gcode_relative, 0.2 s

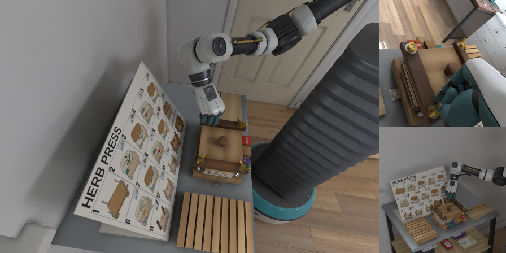R 488 -341 116, 0 0 -100, 20 98 0, 0, tips 21 44 80, 17 48 124, 7 44 74, -10 41 66, -22 39 60. Base. Camera 841 -141 608, -46 -37 -80, -70 71 8

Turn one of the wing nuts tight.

G91 G1 X0.3 Y-0.4 Z0.3
